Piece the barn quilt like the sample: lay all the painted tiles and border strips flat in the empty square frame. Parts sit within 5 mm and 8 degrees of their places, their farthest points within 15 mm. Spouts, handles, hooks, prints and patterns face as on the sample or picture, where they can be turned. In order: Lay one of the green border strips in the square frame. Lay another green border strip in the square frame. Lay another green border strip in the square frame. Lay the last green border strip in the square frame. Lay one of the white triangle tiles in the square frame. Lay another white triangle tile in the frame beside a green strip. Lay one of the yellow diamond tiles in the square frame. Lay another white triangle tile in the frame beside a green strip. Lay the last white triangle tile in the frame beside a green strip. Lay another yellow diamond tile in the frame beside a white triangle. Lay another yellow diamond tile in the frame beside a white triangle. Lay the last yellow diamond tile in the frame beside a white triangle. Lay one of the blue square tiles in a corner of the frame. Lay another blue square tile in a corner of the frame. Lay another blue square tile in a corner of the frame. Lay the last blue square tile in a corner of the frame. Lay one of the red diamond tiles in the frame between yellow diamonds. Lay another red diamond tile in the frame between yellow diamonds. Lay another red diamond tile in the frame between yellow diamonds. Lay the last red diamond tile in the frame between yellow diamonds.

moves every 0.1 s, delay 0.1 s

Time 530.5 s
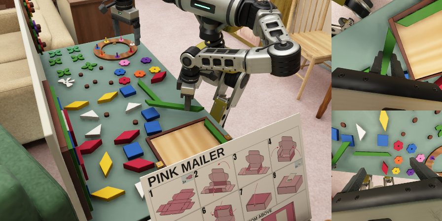C541 R462629502500600500425500566110e432589566 L523674450500600499487499401020e585600419

L508500474500465500500
L506502477500470500500
L505505482500476500500e511498500
L504509489500485500500e506500500
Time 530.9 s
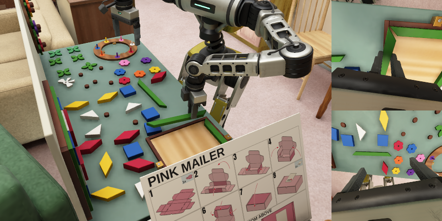C541 R462629502500600500425500566110e432589566 L527674439500600500536500407020e593602419

L502511494499493500500
L500507498
L499502500
L500500500500500500500
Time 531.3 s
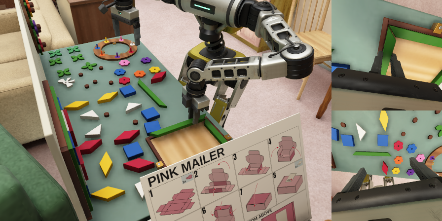C541 R462629502500600500425500567110e432590566 L528678437500600499545499411020e594602419

hold
L500500500
L500503500501500501500
L501506501
L501510500501499501500
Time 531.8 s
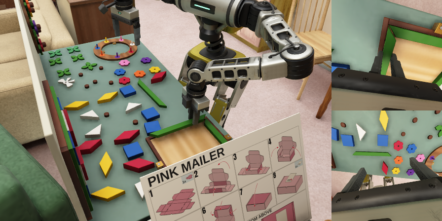C541 R462629502500600500425500566110e432590566 L528679437500600500546500411020e594603419

L500512500
L500510501500500500500
L500506501
L500503501
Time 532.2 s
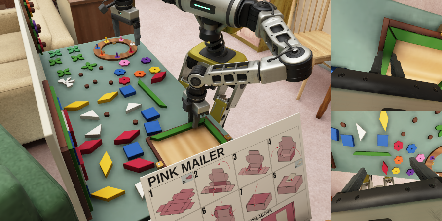C541 R462629502500600500425500566110e432590566 L528683437499600501546501411020e594605419

L500502500500500500510
L500501500500500500506
L500499500
L500493500
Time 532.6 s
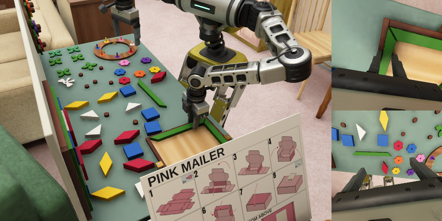C541 R462629502500600500425500566110e432590566 L528684437499600501546501411026e594605419

L500486500500501500500
L502480503500505500500
L503478508500511500500
L505483513500521500500
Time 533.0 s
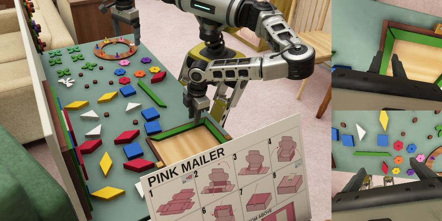C541 R462629502500600500425500566110e432590566 L528677438499600500541501409026e595603419

L507490518500529500500
L508494521500532500500e499494500
L508495522500533500505
L508496521500532500500
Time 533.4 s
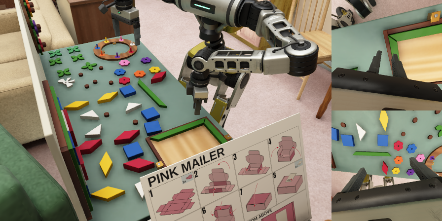C541 R462628502500600500425500566110e432589566 L531673446499600500498500400026e596600419

L507497518500528499500
L505498513500520500500
L503499508500512500500
L501500503500505500500
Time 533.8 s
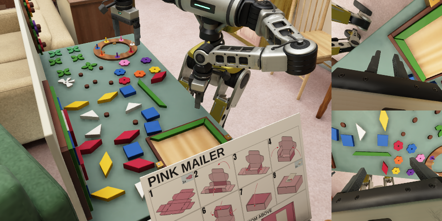C541 R462629502500600500425500566110e432589566 L534671453500600500462500408031e595599419

L500500501
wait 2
B500500499
B500500493
B500500480
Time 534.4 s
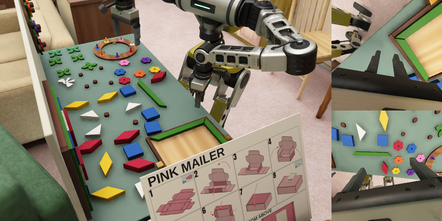C541 R462629502500600500425500567110e432589566 L534671454500600500460500409031e595599419

L499500500500501500500 B500500466
R499500501 B500500454
B500500444
R500500501 B500500436
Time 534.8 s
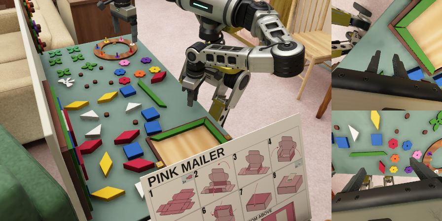C541 R459629511500600500432500573110e435589578 L526671456500600500450500413031e583599416

B500500430
B500500428
B500500428
B500500431
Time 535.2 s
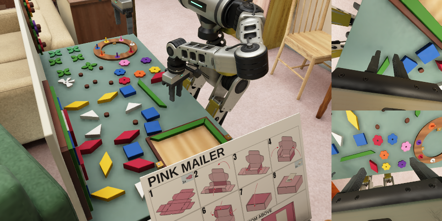C541 R455629532500600500449500586110e445589602 L509671464500600500433500426031e557599412

B500500437
B500500446
L500500500 B500500456
B500500468
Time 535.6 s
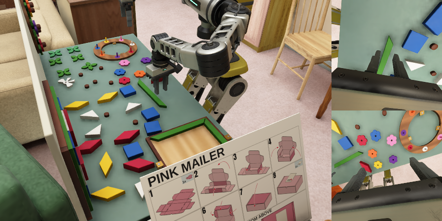C541 R455629552500600500467500594110e460589623 L495671475500600500420500440031e532599415

B500500482
R500500499
L501500499
R500500499
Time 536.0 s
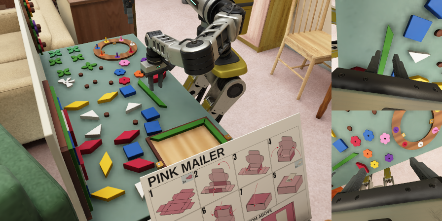C541 R456629559500600500473500596110e465589628 L491671479500600500416500445031e524599416

hold
hold
L499504501
L498509502
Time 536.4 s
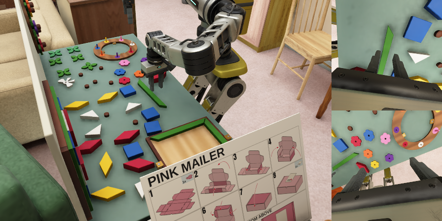C541 R456629558500600500473500596110e465589628 L491671478500600501416500445031e524599416

L498516502500501500500
L498520502
L499518501
L499512501
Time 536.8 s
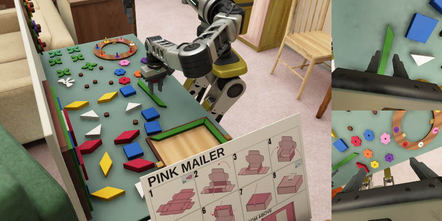C541 R456629558500600500473500596110e465589628 L490678479500600500416500446031e522603417

hold
L501501500
hold
hold
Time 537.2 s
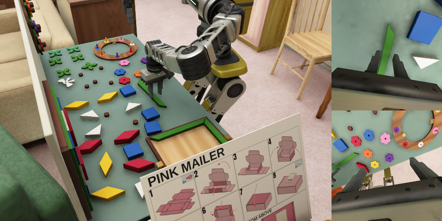C541 R456629558500600500473500596110e465589628 L490681479500600500416500446031e522604418

L502506498
L503512496499499500500
L502512497
L501508499
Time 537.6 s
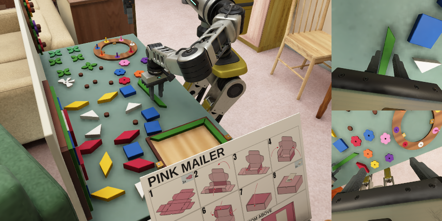C541 R456629558500600500473500596110e465589628 L491684478500600500416500445031e522606418

L500505500
L500502500500500500468
hold
hold
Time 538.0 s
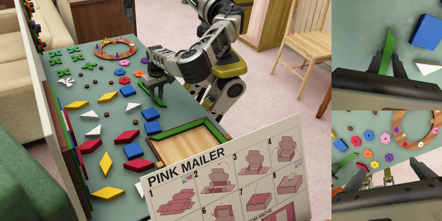C541 R456629558500600500473500596110e465589628 L491686478500600500416500445021e522607418

hold
L500499500
L500493500
L500485499
L500477498500497500500
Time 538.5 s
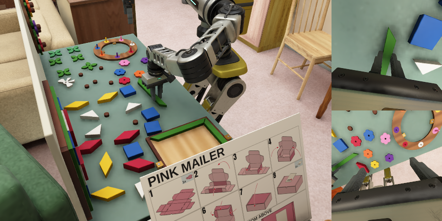C541 R456629558500600500473500596110e465589628 L491684478500600500416500445020e522606418

L500473495500492500500
L500480486500483500500e516489491
L501489478500474500500e522492489
L502496473500468500500e526497489
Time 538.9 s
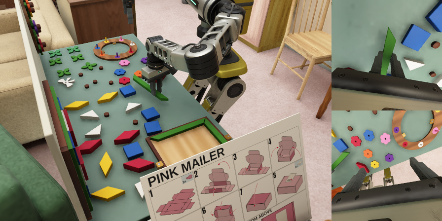C541 R456629558500600500473500596110e465589628 L492674474500600500428500430020e527602415

L502499471500465500500e528498489
L502500470500464500500
L502500470500464500500
L502500469500464500500
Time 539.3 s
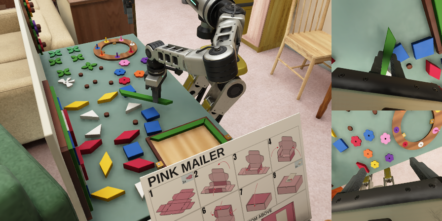C541 R456629558500600500473500596110e465589628 L493674461500600500475500403020e539601411

L502500469499464500500
L503500470499464500500
L502500470500464500500
L502500470500464500500
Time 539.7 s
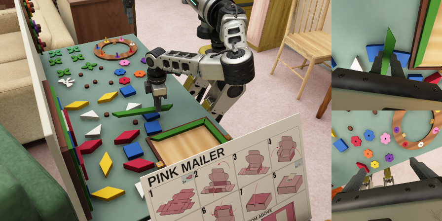C541 R456629558500600500473500596110e465589628 L494674447500600500530499405020e550601408

L502500470499464500500
L502499470499464500500
L502500470500464501500
L502500470500464501500
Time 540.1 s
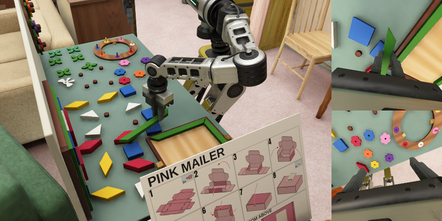C541 R456629558500600500473500596110e465589628 L495674434500600499576499435020e559601408

L502499470499464500500
L502499470499464500500
L502500470500464500500
L503500470500464500500
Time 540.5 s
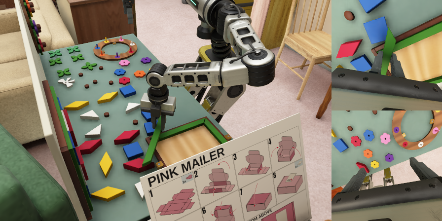C541 R456629558500600500473500596110e465589628 L496673420500600499599500486020e564601408

L502500471499465500500
L502502474499469501500
L501505478500475501500
L501509486500484500500
